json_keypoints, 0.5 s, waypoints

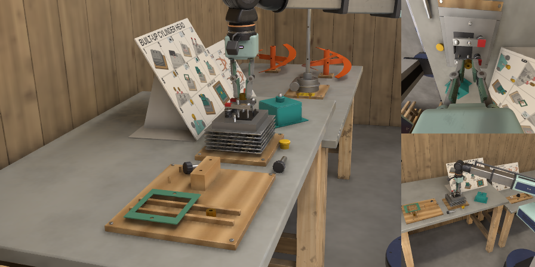R 564 549 129, 0 0 -100, 99 11 0, 16. Base. Camera 205 1755 446, 35 -88 -32, -94 -35 -4
{"arm": {"points": [564.2, 549.6, 249.0, 546.0, 547.4, 129.0, 581.9, 551.3, 128.9]}, "base": [0.0, 0.0, 0.000]}

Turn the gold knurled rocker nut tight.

{"arm": {"points": [564.3, 549.6, 249.0, 554.2, 551.4, 129.0, 573.8, 547.5, 128.9]}, "base": [0.0, -0.1, 0.000]}
